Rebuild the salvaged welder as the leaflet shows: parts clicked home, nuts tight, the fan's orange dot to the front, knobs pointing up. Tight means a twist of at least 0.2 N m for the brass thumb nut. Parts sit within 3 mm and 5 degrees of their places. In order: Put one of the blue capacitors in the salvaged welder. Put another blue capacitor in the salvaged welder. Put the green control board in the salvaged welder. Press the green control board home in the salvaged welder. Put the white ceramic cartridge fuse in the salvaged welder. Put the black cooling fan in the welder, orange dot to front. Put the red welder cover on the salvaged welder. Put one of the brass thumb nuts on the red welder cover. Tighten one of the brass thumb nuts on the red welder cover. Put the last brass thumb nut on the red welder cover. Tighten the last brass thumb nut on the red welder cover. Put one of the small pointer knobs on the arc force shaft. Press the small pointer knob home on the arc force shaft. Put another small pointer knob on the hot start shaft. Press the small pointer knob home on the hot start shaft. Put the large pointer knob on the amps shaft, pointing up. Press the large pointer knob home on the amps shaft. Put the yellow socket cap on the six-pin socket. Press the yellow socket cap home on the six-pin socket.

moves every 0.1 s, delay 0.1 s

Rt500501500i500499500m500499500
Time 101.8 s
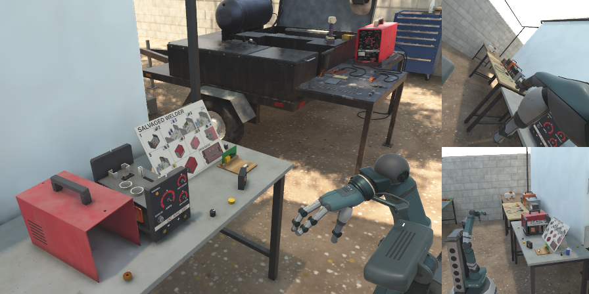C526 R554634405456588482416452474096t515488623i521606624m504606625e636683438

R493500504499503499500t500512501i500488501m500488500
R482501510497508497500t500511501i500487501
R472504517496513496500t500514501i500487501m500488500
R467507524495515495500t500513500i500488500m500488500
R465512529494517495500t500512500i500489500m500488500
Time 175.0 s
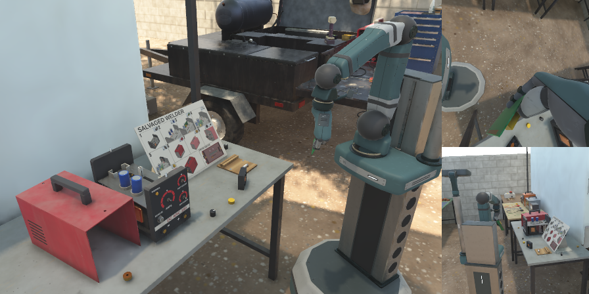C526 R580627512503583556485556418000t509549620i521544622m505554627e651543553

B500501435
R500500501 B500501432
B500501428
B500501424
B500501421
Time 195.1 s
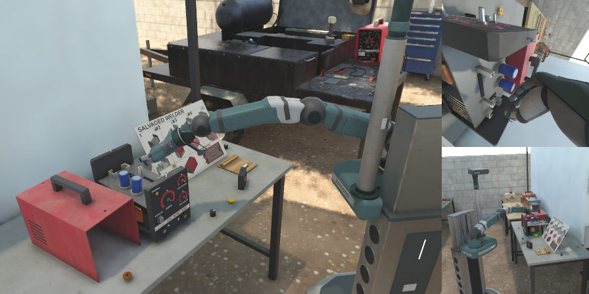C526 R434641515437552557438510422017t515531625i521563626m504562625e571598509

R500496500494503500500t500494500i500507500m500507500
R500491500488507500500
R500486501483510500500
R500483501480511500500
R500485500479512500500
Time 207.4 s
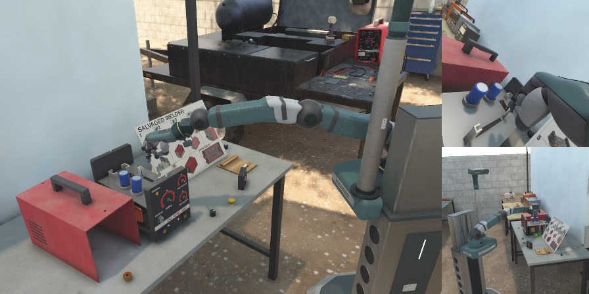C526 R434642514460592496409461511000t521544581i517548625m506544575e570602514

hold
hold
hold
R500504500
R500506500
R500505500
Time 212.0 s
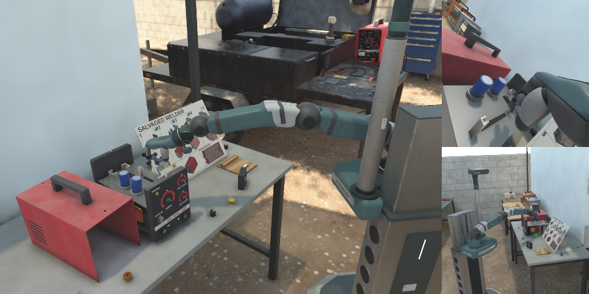C526 R434647515460592496409461511000t521544581i517548625m506544575e569604514

R501481499
R501481500
R501482500
R501488500
hold
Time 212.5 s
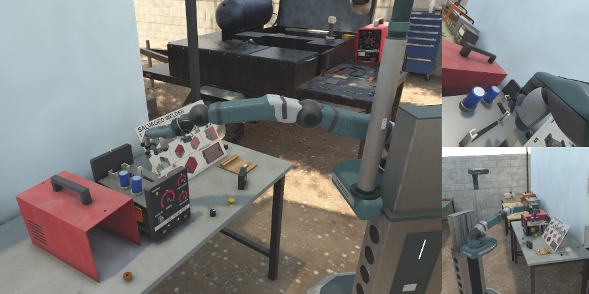C526 R434638514460592496409461511000t521544581i517548625m506544575e570602514

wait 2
Rt500500502i500503501
Rt499498517i499517504m500500511
Rt496481538i500538504m499511532
Rt495458541i502544501m498541547
Rt495448525i505541496m499555538
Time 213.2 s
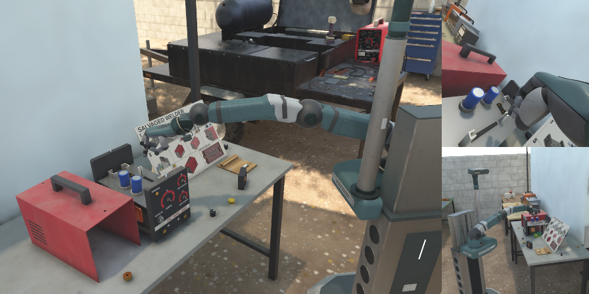C526 R434638514460592496409461511000t520542599i516565628m506544588e570602514

Rm499549518
Rt499480497m500528502
Rm500512499
hold
Rm500502500
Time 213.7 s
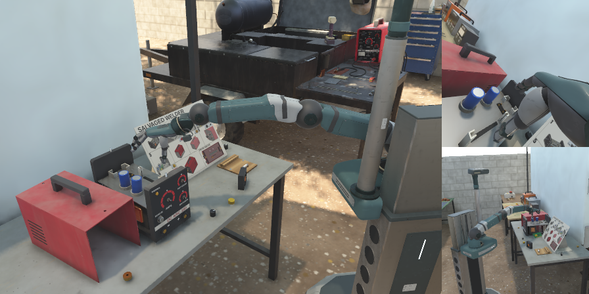C526 R434638514460592496409461511096t515489623i521604625m504604625e570602514

R503499503499501499500t500514501i500490500m500490500
R510500510496504497500t500518502i500488501m500488500
R517503517492507494500t500516501i500488500m500488500
R522508521490510492500t500513500i500489500m500488500
R522518522489510491500t500512500i500489500m500488500
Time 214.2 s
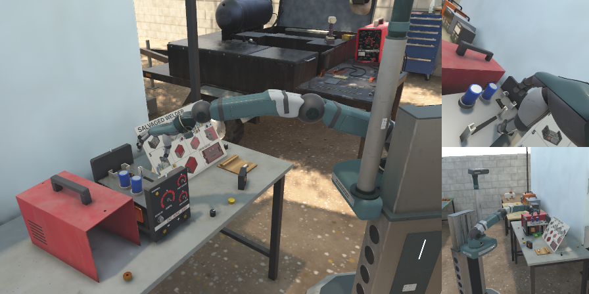C526 R438638518464593493408466518075t515504625i521593626m504594625e572596515

R521529521490510492500t500512500i500488500m500488500
R520540520491510493500t500505500i500489500m500488500
R518548517492509494500t500503500i500495500m500495500
R516551514494507494500t500502500i500496500m500495500
R514549512495506495500t500499500m500499500
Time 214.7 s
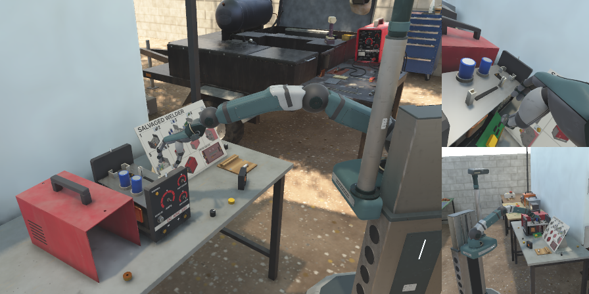C526 R449655528474595482410483539045t515517624i521576626m504577625e575590519

R512543511495506496500t501513498i500489498m500494499
R509533509496505497500t500503500i500497500m500499500
R507524506497503498500t499500500i500501500m500499500
R503512503t499495501
Ri500503500
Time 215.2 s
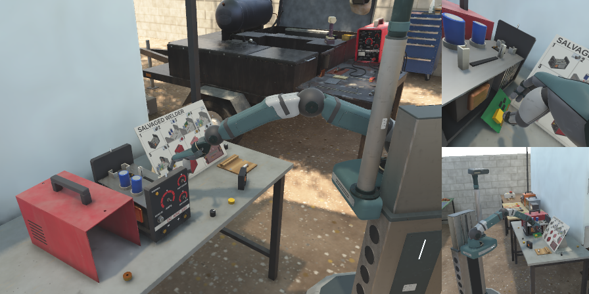C526 R455676533479595476413493549036t516522624i521571625m504574625e573595522

R500499501500500500500t500499500
hold
R505496500499502500500
R515487498495505503500
R524478497492509505500i500499500
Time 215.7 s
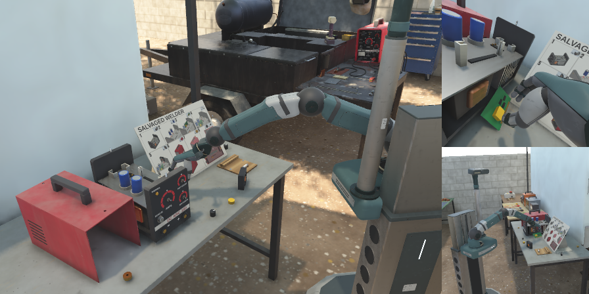C526 R456676533478594475414493551040t515519624i521574625m504574625e574594522

R529473497491510506500
R529474498491510506500
R525478498492509505500
R518484498494506504500
R508493499497503502500
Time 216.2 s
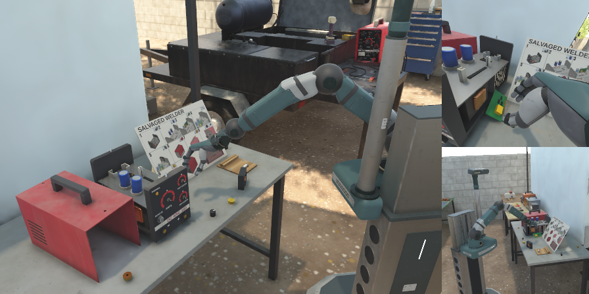C526 R470663531463586466425494566040t515519624i521573625m504574625e585575521

R502499499
hold
hold
B502500502
B511500507
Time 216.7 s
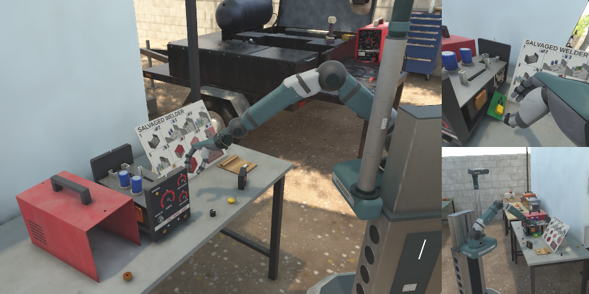C526 R471662531461585465426494567040t515519624i521573625m504574625e587572521

B525500517
R500500503 B539501533
R499500500 B551503548
B558504552
R500500500 B561505551
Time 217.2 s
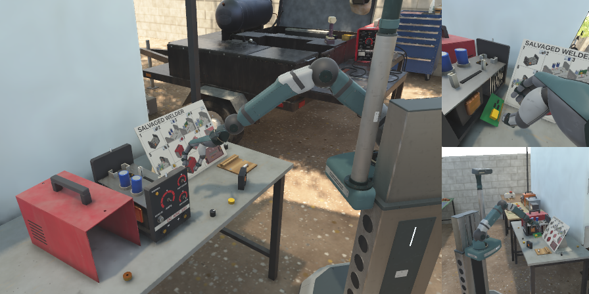C526 R467662537463585463423494563040t515519624i521573625m504574625e584572532

B559505547
B555505542
B546504533
B533503523
B518503512
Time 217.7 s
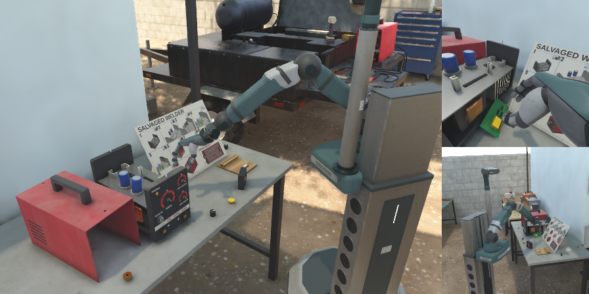C526 R458662538470585458414494550040t515519624i521573625m504574625e575572551

R501499500
hold
hold
R500500500
hold
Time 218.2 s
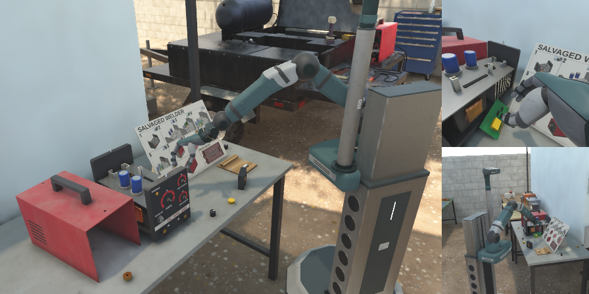C526 R458662538470585457413494549040t515519624i521573625m504574625e574572553

hold
R500511500 B500500500
R499523500
R498530500
R499529499
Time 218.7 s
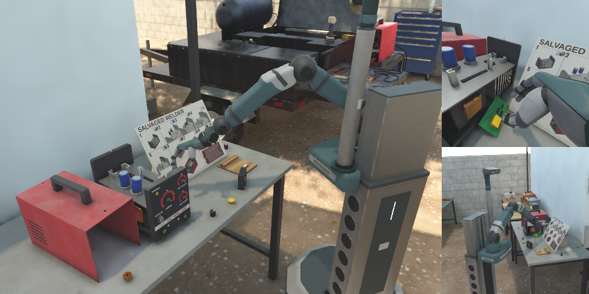C526 R457668538470585457413494549040t515519624i521573625m504574625e572574553

R500526499
R499521500
R499511500
hold
R501500500
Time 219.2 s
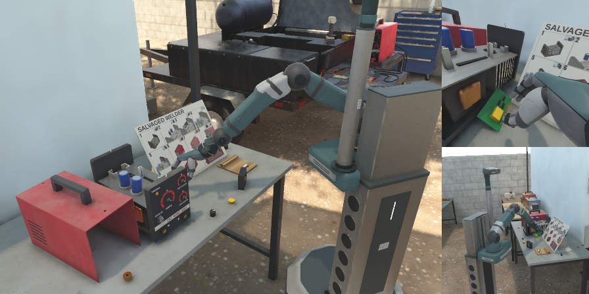C526 R457678538470585457413494549040t515519624i521573625m504574625e567581553

hold
hold
hold
R497507496500500501500
R494516492500499501500
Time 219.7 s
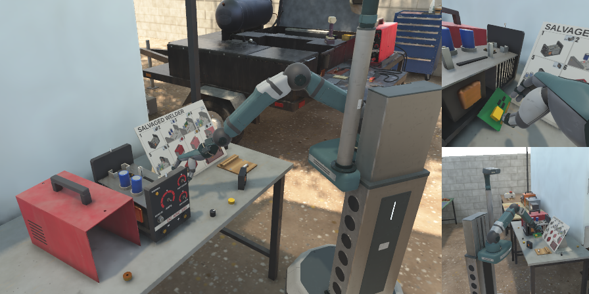C526 R457679537470585457413494549040t515519624i521573625m504574625e567581553

R493520490500499500500
R494518491500499500500
R495516492
R495515492500499501500
R496512493
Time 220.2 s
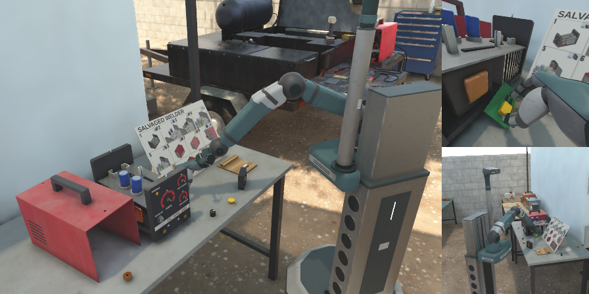C526 R453688533471585456412494547040t515519624i521573625m504574625e563589551

R498510495
R499507497500500500500
R499503498
R500501499500500500500
Rt500501500
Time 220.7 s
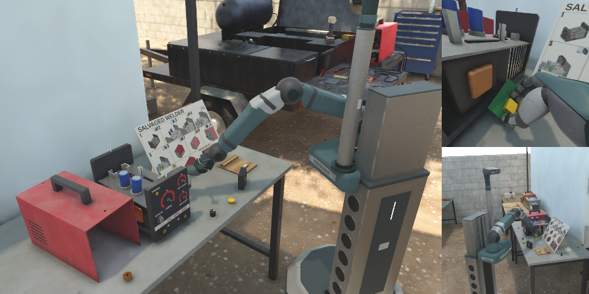C526 R452692531471585456412493546040t515519624i521573625m504574625e561593550

R500500500t500505500i500496500m500495500
hold
R500500500t500505500i500496500m500495500
Rt500504500i500496500m500495500
Rt500504500i500496500m500495500
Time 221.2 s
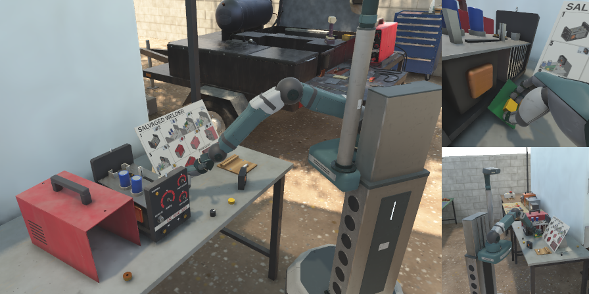C526 R452692530471585456412493546031t515524624i521570625m504569625e561593550

Rt500499500i500496500m500495500
Ri500496500m500495500
Ri500495500m500501500
Ri500495500m500501500
Rt500507499i500498499m500498499
Rt501518496i500492497m500493498
